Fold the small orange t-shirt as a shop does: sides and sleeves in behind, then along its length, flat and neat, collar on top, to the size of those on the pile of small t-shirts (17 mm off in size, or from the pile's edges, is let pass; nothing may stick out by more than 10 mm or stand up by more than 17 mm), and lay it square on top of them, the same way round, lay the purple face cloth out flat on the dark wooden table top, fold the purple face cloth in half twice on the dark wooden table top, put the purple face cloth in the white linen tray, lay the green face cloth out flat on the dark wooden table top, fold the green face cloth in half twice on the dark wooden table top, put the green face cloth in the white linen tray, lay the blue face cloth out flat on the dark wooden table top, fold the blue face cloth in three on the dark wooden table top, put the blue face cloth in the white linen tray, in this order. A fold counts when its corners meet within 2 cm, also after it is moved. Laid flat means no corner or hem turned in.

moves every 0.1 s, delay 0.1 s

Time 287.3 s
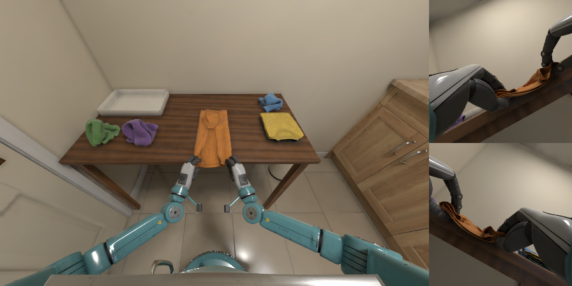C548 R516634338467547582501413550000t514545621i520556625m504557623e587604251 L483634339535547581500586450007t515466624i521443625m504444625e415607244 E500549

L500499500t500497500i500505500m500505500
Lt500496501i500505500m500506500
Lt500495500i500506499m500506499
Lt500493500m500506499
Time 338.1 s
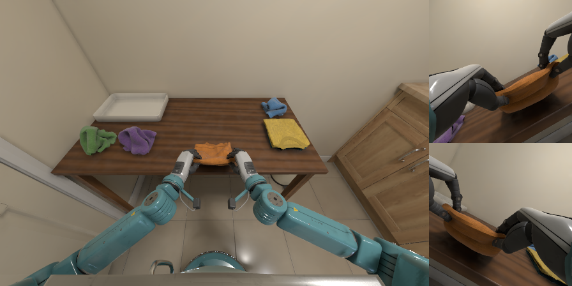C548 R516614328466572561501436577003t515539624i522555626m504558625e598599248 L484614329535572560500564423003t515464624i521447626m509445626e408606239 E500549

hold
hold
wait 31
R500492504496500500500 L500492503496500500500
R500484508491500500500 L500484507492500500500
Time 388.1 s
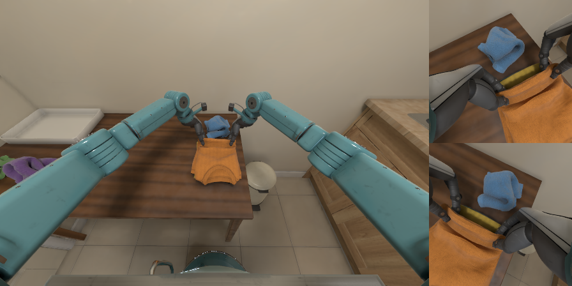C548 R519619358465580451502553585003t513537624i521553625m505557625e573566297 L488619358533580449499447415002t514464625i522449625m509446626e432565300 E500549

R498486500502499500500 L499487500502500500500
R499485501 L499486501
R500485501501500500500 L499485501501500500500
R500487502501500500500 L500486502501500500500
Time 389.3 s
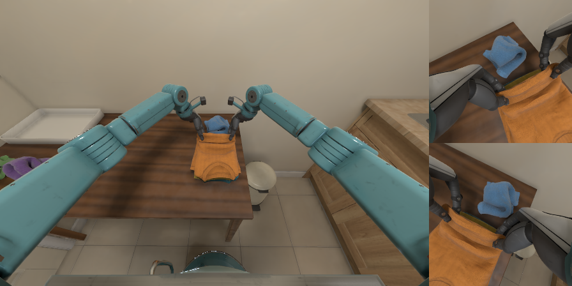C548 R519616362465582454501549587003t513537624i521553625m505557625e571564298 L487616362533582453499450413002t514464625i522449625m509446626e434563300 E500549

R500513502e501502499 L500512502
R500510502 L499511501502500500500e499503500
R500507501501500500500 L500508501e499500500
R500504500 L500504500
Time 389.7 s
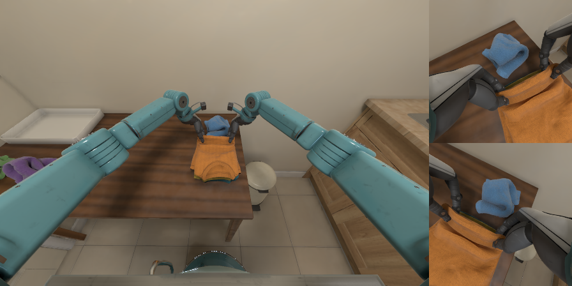C548 R519621362465583456501547588003t513537624i521553625m505557625e570565298 L487621363533583455499453412002t514464625i522448625m509446626e433564300 E500549

hold
hold
hold
hold
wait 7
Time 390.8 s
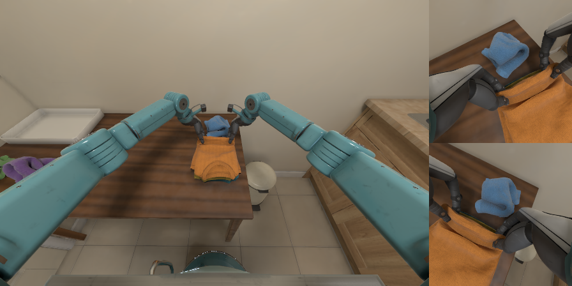C548 R519622362465583456501547588003t513537624i521553625m505557625e571565298 L487622363533583455499453412002t514464625i522448625m509446626e433564300 E500549

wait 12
R500500499t506534483i498478489m500489495 Lt506465483i497522489m496513494
R500499498t504520493i499489495m499494498 L500499499t503478492i498511495m495508496
R500499497t502501499i500504499m499503500 L500498497t502498499i500492500m496496499
R500498497t502499500i500504500m499501500 L499498496t502498500i500496500m498499499
R500498496t502493500i500509500m500507500 L500498496t502504500i500492499m499493499
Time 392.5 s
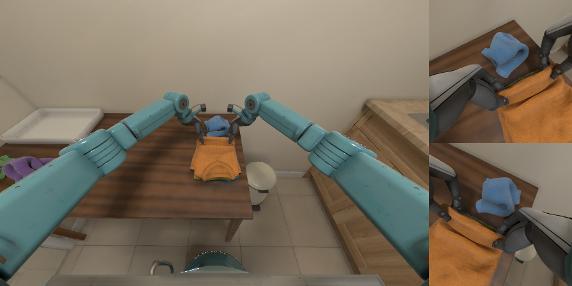C548 R519621361465583456501547588008t514536624i521558625m504559625e572566297 L487621362533583455499453412008t514465624i521442626m505442625e432565300 E500549

R500498496t502496500i500505500m500503500 L500498496500500499500t502502500i500497499m498497500
R500498496t502491499i500509499m500507500 L500498496t501507499i500492498m498491499
R500498496t500497500i500502500m500502500 L500498496t501504499i500497500m500497500
R500498497501500500500t499493500i500506500m500506500 L501498497501500500500t500507499i500494500m501494500
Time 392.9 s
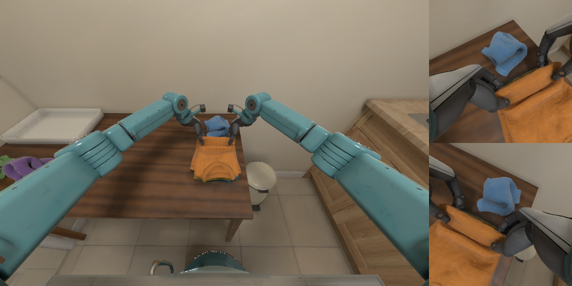C548 R519620360465583457501547588023t516528624i521566625m504565625e574566297 L487620360534583456499453412020t516470624i521435624m503435625e429565299 E500549

R500499498502500500500t499497500i500503500m500503500 L501498498502500500500t500504501i500497501m501497501
R500499501504500500500t500492500i500508500m500508500 L500499501504500500500t499508500i500492500m500492500
R500500504506500500500t500493500i500507500m500507500 L499500504506500500500t500508500i500492500m500492500
R500500507507500500500 L500500507507500500500i500494500
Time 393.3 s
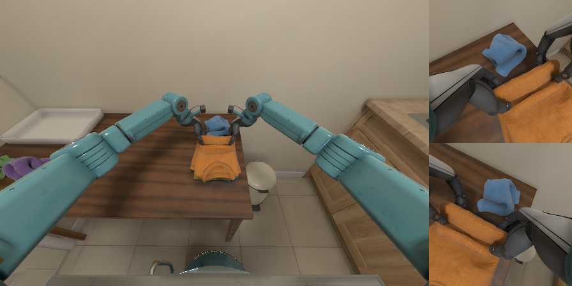C548 R519620360465585460501543590034t515522624i521572625m504571625e576567296 L487620360534585459499457410033t515477624i521429625m504429625e428566299 E500549

R500500509507500500500 L500501509507500500500
R500500510507500500500 L500501510507500500500
R500500510508500500500 L500500510508500500500
R500500510508500500500 L500499510509500500500
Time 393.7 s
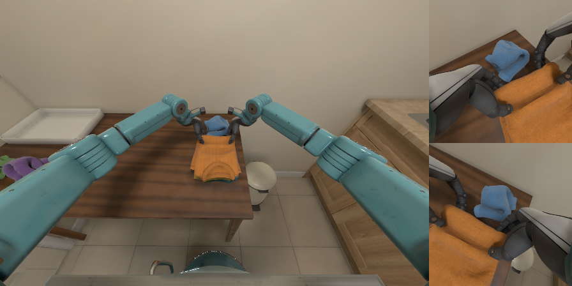C548 R519620365465589470501532595041t515519624i521575625m504575625e577568295 L487620365534589469499468405041t515481624i521425625m504425625e426567298 E500549

R500498509509500500500 L500497509509500500500
R499492508510500500500 L500492508509500500500
R500486506510500500500 L500486506509500500500
R501479503509501500500 L500479503509500500500
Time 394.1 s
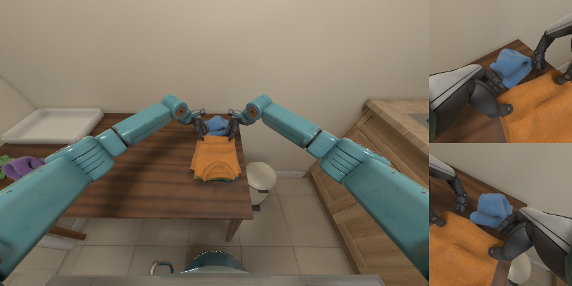C548 R519617368466592483501519598041t515519624i521575625m504575625e580568294 L487617369534592481499481402041t515481624i521425625m504425625e423567297 E500549

R500474500507501500500 L500474500508500500500
R500474496506500500500 L500474496507500500500
R500478493505500500500 L500478493505500500500
R500487494503500500500 L500487494
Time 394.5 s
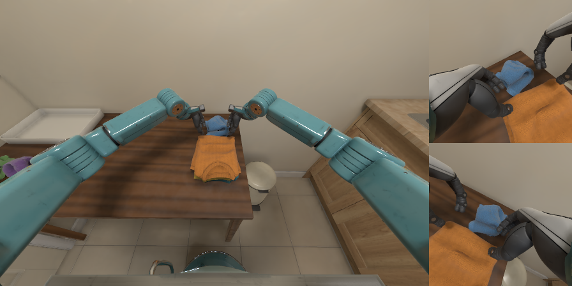C548 R519607367466594492502509600041t515519624i521575625m504575625e585567293 L487607368534594491499491400041t515481624i521425625m504425625e418566296 E500549

L500494498
R500499500
hold
hold
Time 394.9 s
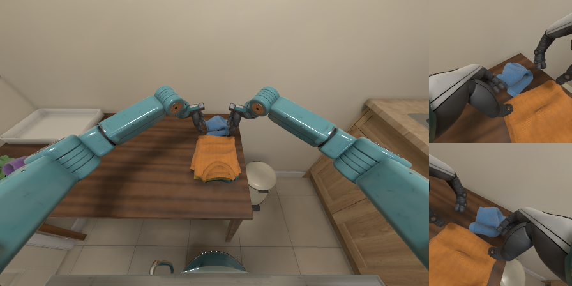C548 R519606367466594493502509600041t515519624i521575625m504575625e586566293 L487606367534594491499491400041t515481624i521425625m504425625e417566296 E500549

R504501495501500502500t500506500i500495500m500495500 L497501494502500498500t500495500i500505500m500506500
R508501489503500504500t500511500i500490500m500489500 L492501488503500496500t500489500i500511500m500511500e480504490
R512502482505500505500t500512500i500489500m500488500 L486502481504500495500t500489500i500512500m500512500e470507484
R515502477506500507500t500510500i500489500m500490500 L484503476506500493500t500490500i500510500
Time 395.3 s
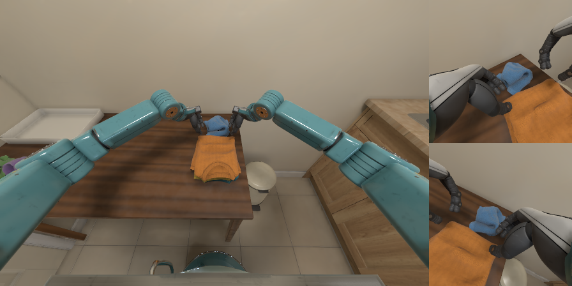C548 R521606363462592497502504600023t515528624i521567625m504565625e592569289 L484606363538592495498495400023t516472624i521435625m504434625e410567293 E500549

R516505474506499508500t501507498i499495499m500498499e534509474 L483505474506500492500t500498501i500505500m500505500
R515504474506499508500t500499500i500499500m500498500 L483505474506500492500t500498500i500503500m500503500
R514505474506500508500t500500501i500499500m500499500 L484506474506501492500t500497500
R513506474506500508500t501511497i500491498m500495499 L486506475506501492500t500492498i499506498m500503499
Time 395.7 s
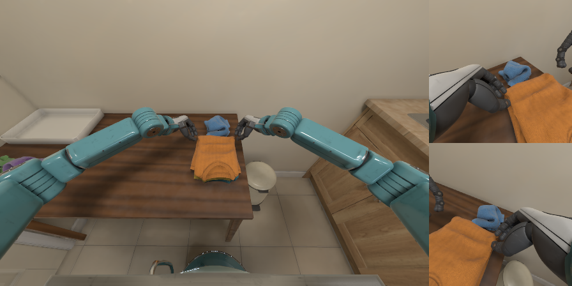C548 R527607352452587505502495600015t515532624i521562625m504561625e605573277 L477608353549587503498505400013t516468624i521440625m504440625e396573281 E500549

R511507474505499507500t500500501i500499500m500498500 L488507476505500493500t499499500i500501500m500501500
R510507474504499506500t500502501i500498501m500497501 L489508476505500494500t500496499i500503499m500502499
R510509474504499506500t499499502i500499502m500497501 L489509477504501494500t501486495i500509497m500505498
R509510474504499506500t500504500i500496500m500495500 L489510477504501494500t500498501i500503501m500504501
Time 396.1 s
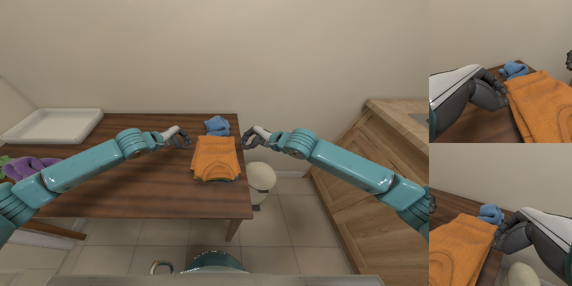C548 R531610342444582510501488599007t515536625i521558626m504557626e614575264 L473611343557582509498512401002t516461622i521446624m504443624e387576269 E500549

R508512474504499506500t500506500i500494500m500494500 L490512478504501494500t499501502m500503501
R508513474504499505500t500506500i500494500m500495500 L492513478504501494500t500502502i500501501m500503501
R507514473504499505500m500498499 L492514478504501494500t500497501i500504500m500505500
R506515474503499506500t501512495i499490496m500495497 L493515479503501495500t500496500
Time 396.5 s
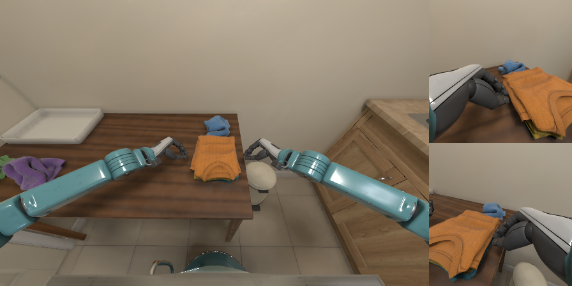C548 R534615331437577515501482598000t515541625i521553626m504551625e619577252 L469615334564576513499518402000t515460624i521447626m504447625e382578257 E500549

R504513478503500505500t502521491i498485493m500493496 L495513483503501496500t501490496i499507497m500503498
R503510485502500503500t503528487i498481491m501491496 L497509488502501497500t503476489i498517492m501508495
R501505492t503520492i499486494m501494498 L498505494501500498500t504472486i498519490m501509495
Rt502510496i501491497m500498500 L499502498t503481492i498514494m500506498
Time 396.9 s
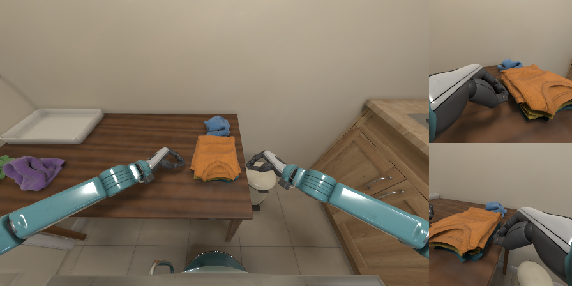C548 R535619324433573516502479598000t514545623i520552626m504549624e620579244 L468619329567573514498521402000t515456623i522450625m505451624e380580251 E500549

Rt501500499i502497499m499501501 Lt501491496i498507497m499502499
Rt501499499i503498499 Lt500500499i500502499m499499500
Lt500501500i501502500m500499501
Rt500502499i500498499 Lm500499501
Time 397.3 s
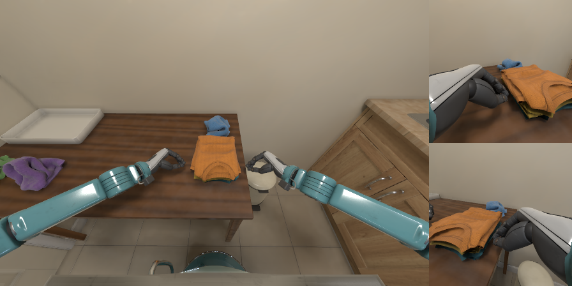C548 R535619324433573516502479598000t514542624i521552626m504549625e620579244 L468619328567572515499521402000t514457623i522449625m504450624e380580250 E500549

R500501501 L500501504
R500502502 L500501509
R500504505m501500499 L501503516m500501500
R500505508 L501504523e506497520
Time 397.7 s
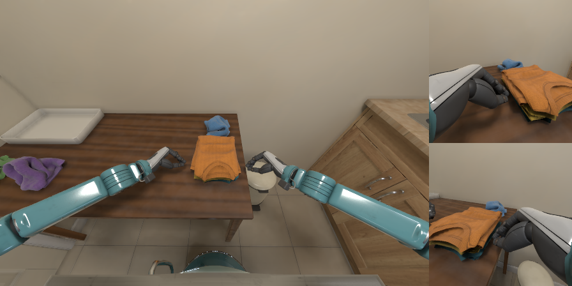C548 R535620325433573516502479598000t514542623i522552625m504550625e620580244 L468620332567572515499521402000t514458624i522449626m504450625e382580253 E500549

R499507511m500499500 L502505527t501498499e508497524
R499507512t500503499 L502505528t501497499i499502499e509498523
R499507513m500499500 L503506527e511499522
R499506513 L503505527500500501500e512498522
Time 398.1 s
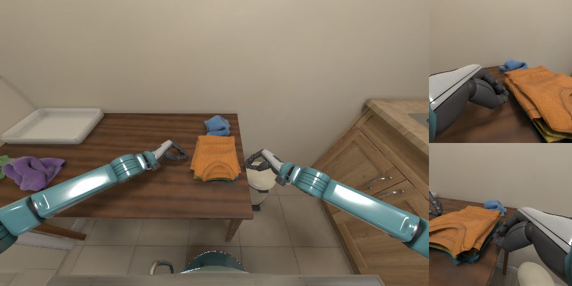C548 R535623329433573516501480598000t514542623i522552625m504549625e618581248 L469622343568572515498521402000t514458623i522449626m504451625e385579262 E500549

R498506515 L505506527e514498522
R496507516 L507506526e515499521
R494506516 L508506523e515500519
R494504513 L508505518500500500500e513501515
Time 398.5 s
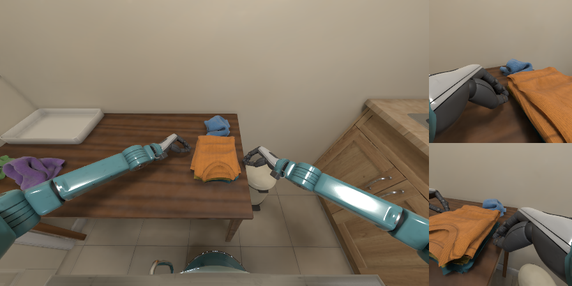C548 R533625336433573516501480598000t514542623i522552625m504549625e615583253 L472625354567573514498521402000t514458623i522449626m504451625e391578271 E500549

R496502509501500500500i500497500 L506503511e509501509
Le504501503
Rt501503500
Ri499497499 L499500500
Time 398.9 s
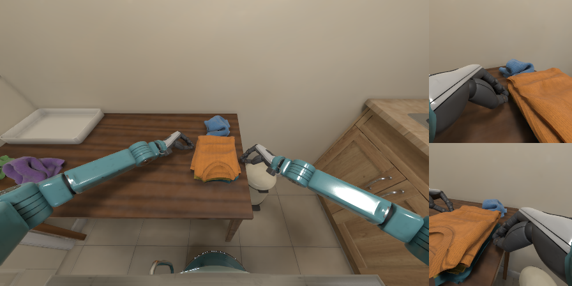C548 R532626338433573517501479598000t514542623i522551626m504549625e613583255 L473625357567573514498521402000t514458623i522449626m504451625e394579274 E500549

Rt501504499
L500500500i500502499
R498500499 L503500498t500498499
R496501498 L506500496
R493500496 L509501494
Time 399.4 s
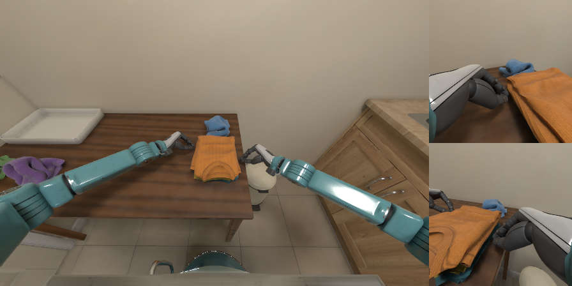C548 R532626338433573517501479598000t515542624i521551626m504550625e613584254 L474625356567573514498521402000t514458623i522449625m504451625e394580273 E500549

R492500495e498503500 L510501492
R492500494499500501500t500503499 L509500491
R495500494 L505500490t502485494i498511496m501505497
R496500493t501509497i499493497m500497499 L503500488t504472486i497519490m501509494
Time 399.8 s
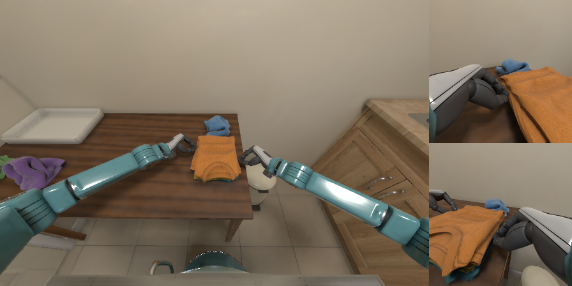C548 R529626336433572516502480598000t515542624i521551626m504550625e612585254 L477625353567573514498521402000t514458623i522449625m504451625e395582271 E500549

R497500493t503523490i498484492m501493496 L501500487t505466481i497524487m501511493
R498500493t505535481i497476487m501488494 L501500486
R498500493t506535480i497476486m501488493 L501499486t507469483i497523487
R499500493t506533481i496477487 L501500485t507470483
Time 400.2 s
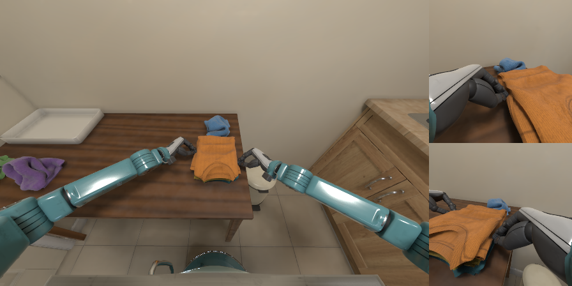C548 R528626333433572516502480598000t513547622i522549625m504548625e612586252 L478625347567573515498521402000t513452622i521452625m503451624e393585266 E500549

R499500493 L500500485
R499500493m502489493 L500500486t507470483m502511494
R498500493i497477487 L501499486
R499500493 L501499486
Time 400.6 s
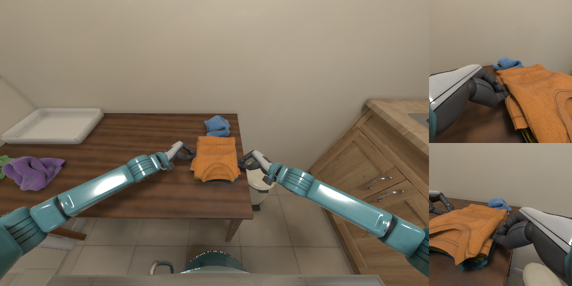C548 R527626330433572516502480598000t513548622i521549625m504549625e612587249 L478625341567573515498521402000t513452622i521452625m504450625e392587262 E500549

R499500493m501488493 L500500486
R499500493 L500500486
R499501492 L501500486
R499500493 L501499486
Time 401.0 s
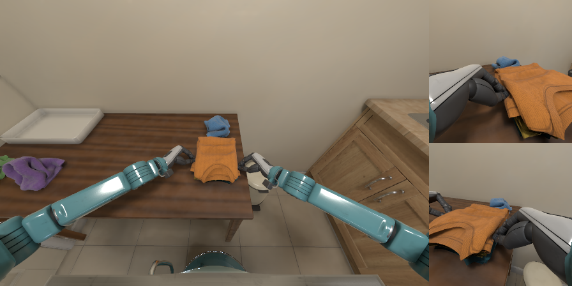C548 R527626327433572516502480598000t513548622i521549625m504549625e613587247 L478625335567573515498521402000t513452622i521452625m505450625e390588257 E500549

R499500493 L501499486
R499500493 L500500486
R500500493 L501500486
R500500494 L501500489
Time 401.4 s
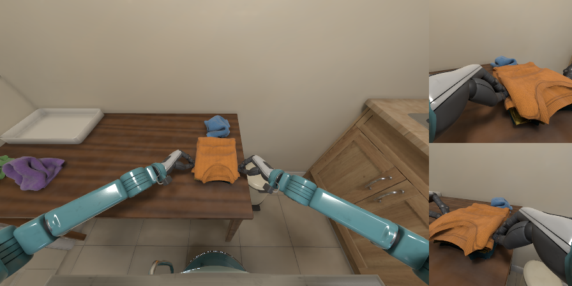C548 R526626324433572516502480598000t513548622i521549625m504549625e613588245 L478625330567573514498521402000t513452622i521452625m505450625e389589254 E500549

R499500495 L500500492
L500500496
hold
hold
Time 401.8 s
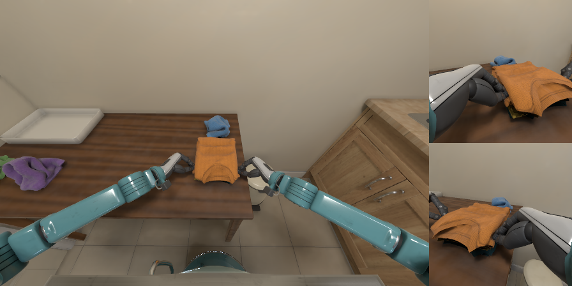C548 R526626323433572516502480598000t513548622i521549625m504549625e613588244 L478625327567573514498521402000t513452622i521452625m505450625e389589251 E500549

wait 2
R500500501
L500500501
R500500503500501499500 L501500503
R499500504 L501500504
R499500504 L501500504
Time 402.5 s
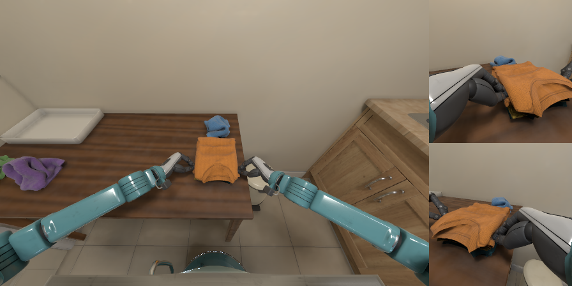C548 R526626323433573516502480598000t513548622i521549625m504549625e613588244 L478625328567573514498521402000t513452622i521452625m505450625e389589252 E500549

R499500504 L501500503
R499500503501500500500 L501500503
R499500502
R500500501 L500500502
